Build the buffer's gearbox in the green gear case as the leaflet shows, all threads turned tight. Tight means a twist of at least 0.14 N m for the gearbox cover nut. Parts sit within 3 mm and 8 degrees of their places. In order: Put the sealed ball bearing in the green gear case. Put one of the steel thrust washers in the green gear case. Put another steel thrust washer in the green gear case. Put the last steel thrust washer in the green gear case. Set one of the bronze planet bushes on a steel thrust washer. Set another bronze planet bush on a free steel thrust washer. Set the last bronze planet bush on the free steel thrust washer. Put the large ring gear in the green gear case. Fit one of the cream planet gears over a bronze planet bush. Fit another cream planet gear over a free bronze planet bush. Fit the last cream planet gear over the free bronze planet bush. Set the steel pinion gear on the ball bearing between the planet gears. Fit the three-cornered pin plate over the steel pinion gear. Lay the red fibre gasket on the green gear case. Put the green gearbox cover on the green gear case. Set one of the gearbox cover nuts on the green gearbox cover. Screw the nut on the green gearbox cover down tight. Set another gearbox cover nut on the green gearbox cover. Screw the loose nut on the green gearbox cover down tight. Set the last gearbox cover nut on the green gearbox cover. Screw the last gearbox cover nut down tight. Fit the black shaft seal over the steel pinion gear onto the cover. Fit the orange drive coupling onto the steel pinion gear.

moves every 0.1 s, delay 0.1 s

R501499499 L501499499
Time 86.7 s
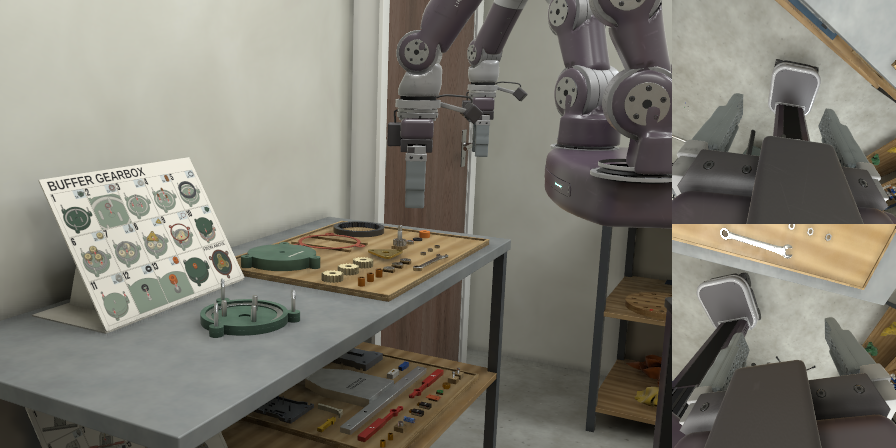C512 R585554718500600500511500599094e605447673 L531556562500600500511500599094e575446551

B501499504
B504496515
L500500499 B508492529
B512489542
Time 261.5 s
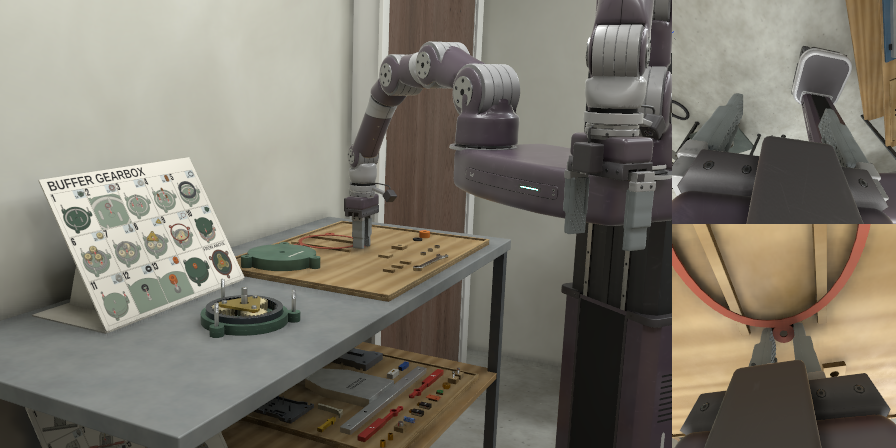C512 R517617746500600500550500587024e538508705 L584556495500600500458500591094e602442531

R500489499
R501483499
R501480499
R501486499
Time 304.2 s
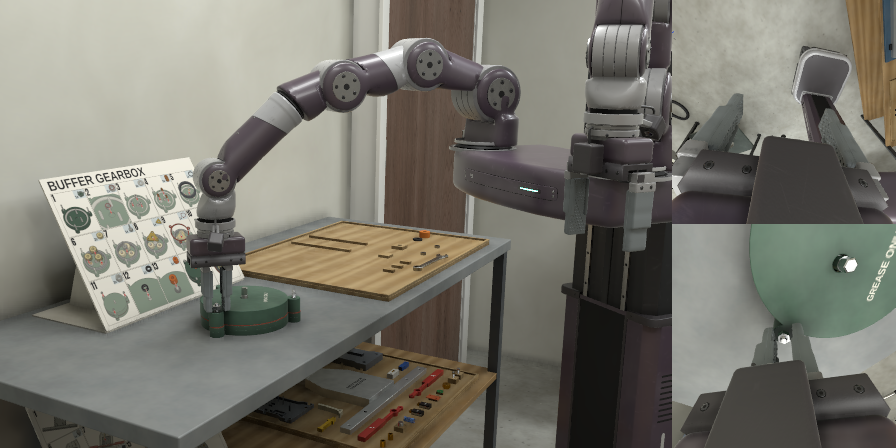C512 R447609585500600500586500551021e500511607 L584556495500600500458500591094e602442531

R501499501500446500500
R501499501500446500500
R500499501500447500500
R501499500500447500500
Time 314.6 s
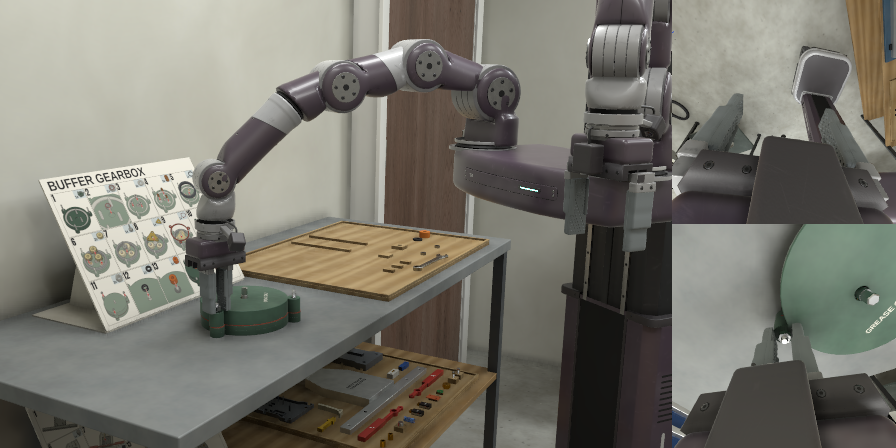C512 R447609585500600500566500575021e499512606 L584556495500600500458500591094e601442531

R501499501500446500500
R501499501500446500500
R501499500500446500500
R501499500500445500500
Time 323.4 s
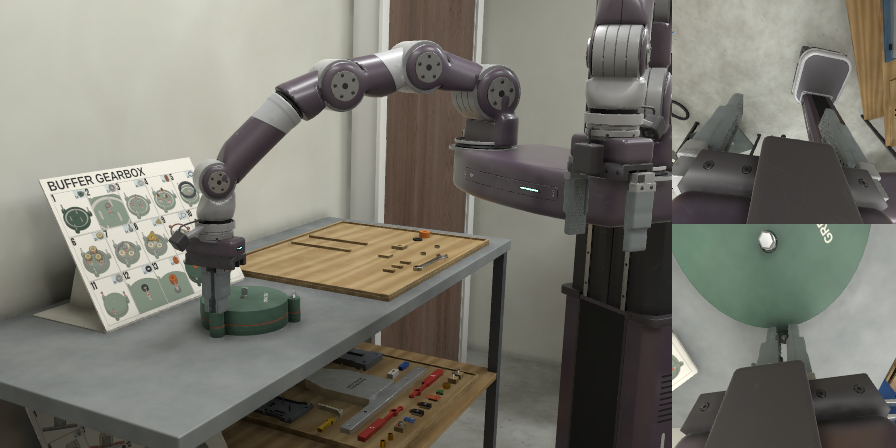C512 R447610585500600500587500450012e499511606 L584556495500600500458500591094e601442530

R501500501500520500500
R501500501500515500500
R501500501500510500500
R501500501500506500500
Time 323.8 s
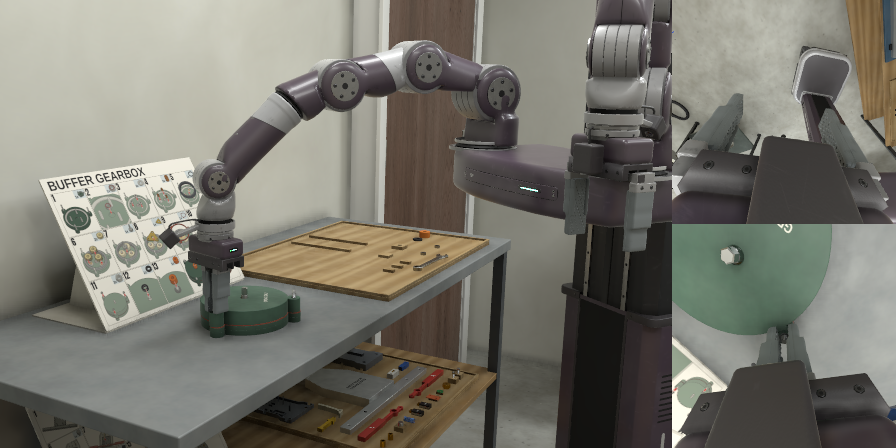C512 R447610585500600500572500431012e499511606 L584556495500600500458500591094e601442530

R501500501500504500500
R501499501500500500500
hold
hold
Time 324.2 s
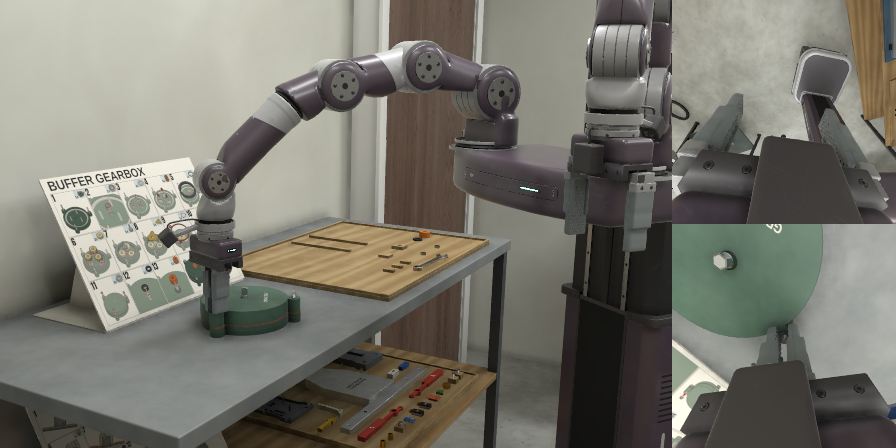C512 R447610585500600500568500427012e499511606 L584556495500600500458500591094e601442530

hold
hold
R501499501500500500500
R501499501500503500500
R501499501500507500500
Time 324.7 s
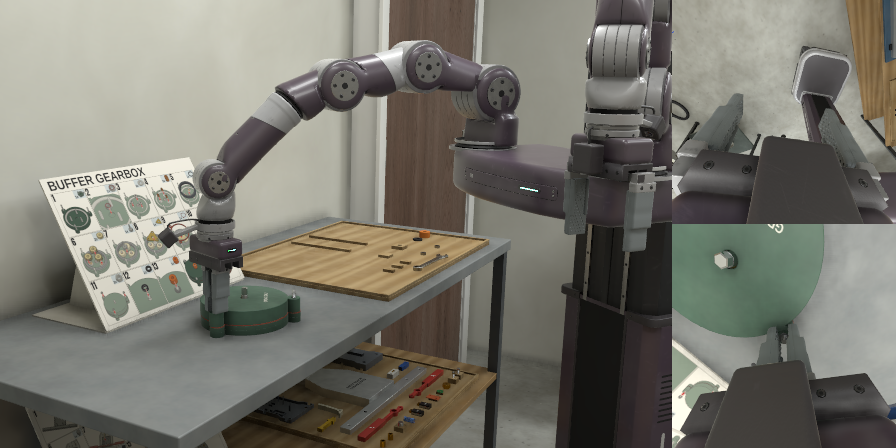C512 R447610585500600500568500426012e499511606 L584556495500600500458500591094e601442531

R501499501500509500500
R501499501500508500500
hold
R501499501500502500500
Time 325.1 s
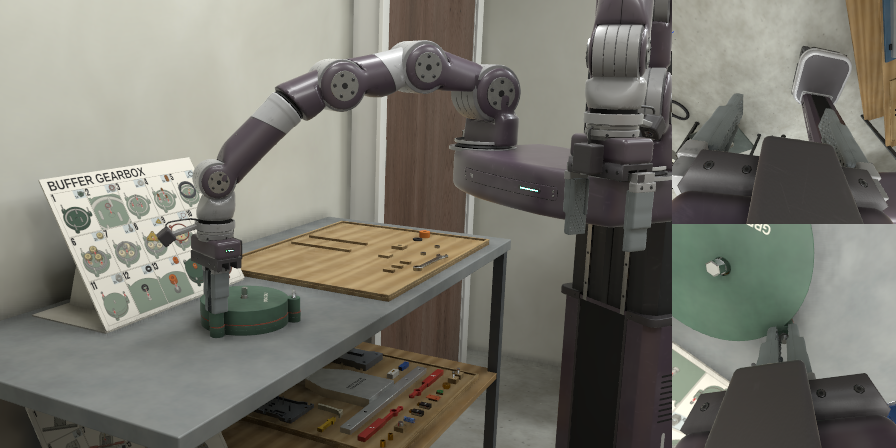C512 R447610585500600500560500420012e499511606 L584556495500600500458500591094e601442531

hold
hold
R501499501500501500510
R501499501500501500509
hold
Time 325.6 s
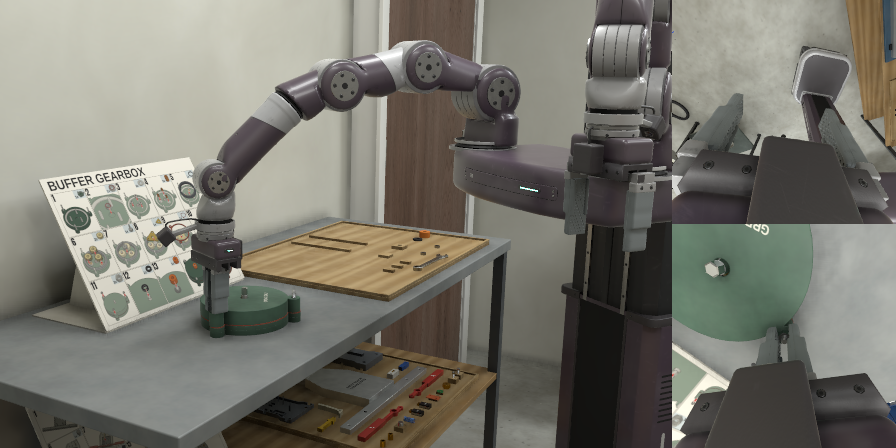C512 R447610585500600500560500420022e499511606 L584556495500600500458500591094e601442531

hold
R500492500
R500481500
R506474507500496500500
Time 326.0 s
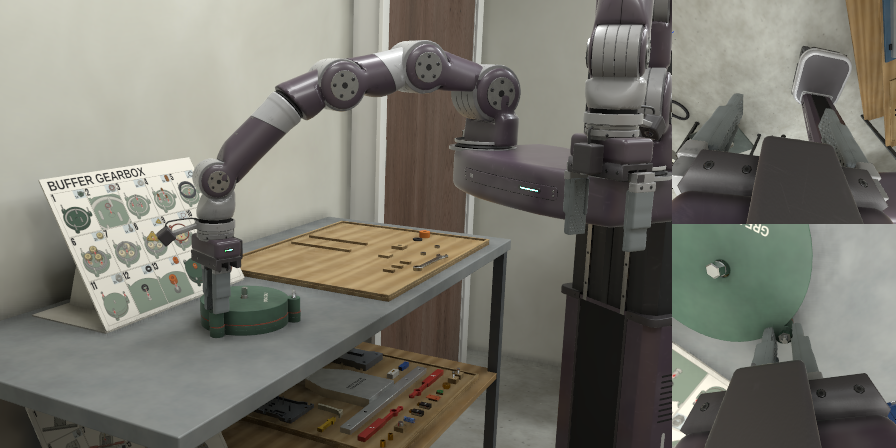C512 R447608585500600500559500419021e499510606 L584556495500600500458500591094e601442531

R515475519500490500500
R523481531500485500500
R530490540500484500500
R533497544500484499503
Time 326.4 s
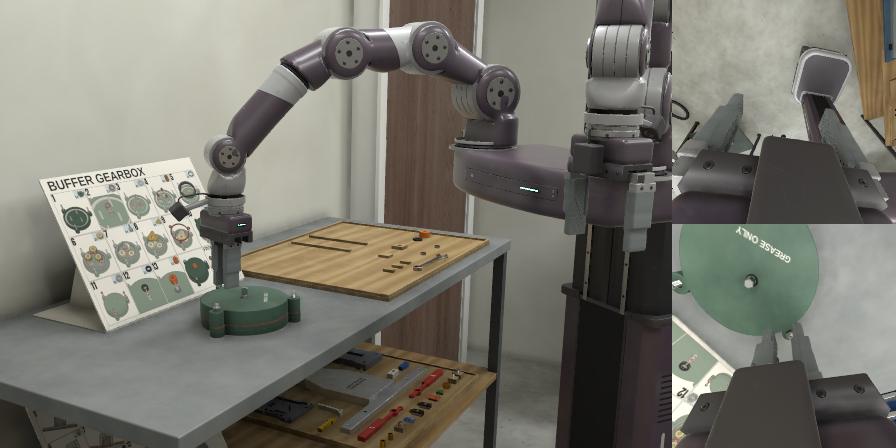C512 R452599593499600500569500428021e502495610 L584556495500600501458500591094e601442530

R534501544500483499500
R534503545500483499500
R534503545501484499500
R533502544501484500500
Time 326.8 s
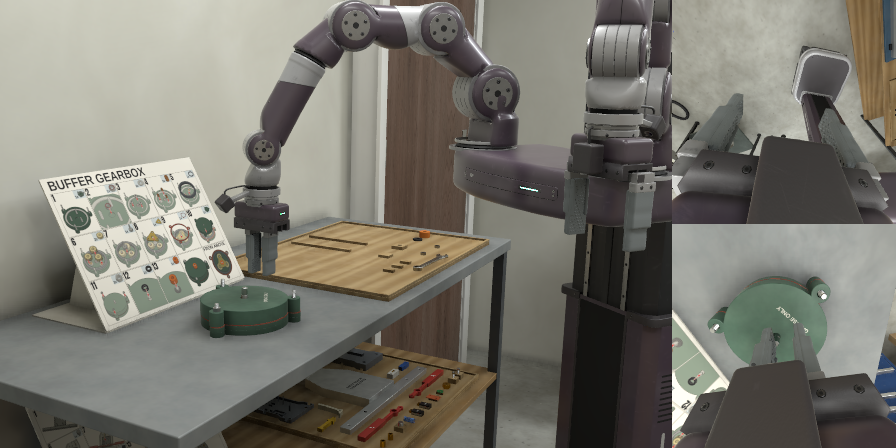C512 R468599614499600499587500450024e506483624 L584556495500600500458500591094e601442530

R534502544500484500500
R534502545500484499500
R534502545501483499500
R534503544501483500500
